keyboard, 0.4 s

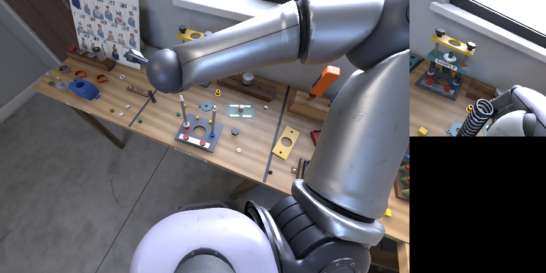R -69 352 351, -32 91 25, 62 0 78, 7, tips 14 25 104, 13 53 105, 6 37 56, -9 36 49. Base. Head -6 63. Camera 615, 0 89 45, 100 0 0

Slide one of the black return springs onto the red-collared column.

> a1 f6 x7
